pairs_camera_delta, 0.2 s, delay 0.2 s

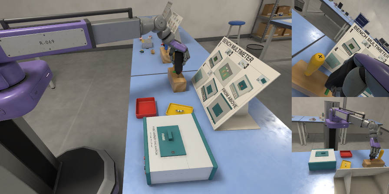R 181 -194 810, 7 79 61, 100 -4 -6, 36, tips 15 22 122, 21 73 123, 4 73 123, -13 68 119, -27 70 108. Camera 517, -7 -79 -61

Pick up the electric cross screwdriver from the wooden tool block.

position x=-4 y=-33 z=-25 grip=-15 thumb thumb_x=+3 thumb_y=+33 thumb_z=-14 index index_x=+0 index_y=-22 index_z=-6 middle middle_x=+0 middle_y=-10 middle_z=-3 ring ring_x=+1 ring_y=-4 ring_z=-1 little little_x=+0 little_y=-2 little_z=+0
